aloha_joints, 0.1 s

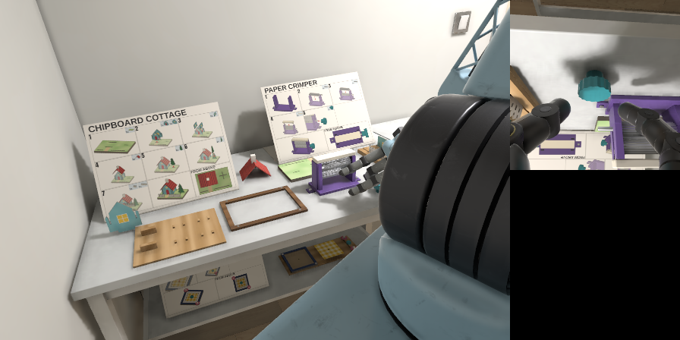R joints 95 48 32 125 -38 -13 -104, 416 -528 59, 58 -21 -79, 38 92 4, 56, tips 0 -41 176, 30 119 162, 0 38 178, -30 123 159. Torso joints 536. Camera 26 262 513, 70 -56 -44, -66 -74 -10
[1.650, 0.830, 0.551, 2.187, -0.667, -0.235, -1.820, 0.37, 0.000, -0.041, 0.176, 0.030, 0.119, 0.162, 0.000, 0.038, 0.178, -0.030, 0.123, 0.159, 0.536]

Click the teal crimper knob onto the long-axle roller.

[1.613, 0.864, 0.503, 2.176, -0.659, -0.275, -1.834, 0.37, 0.000, -0.041, 0.176, 0.030, 0.124, 0.156, 0.000, 0.039, 0.178, -0.030, 0.125, 0.157, 0.536]
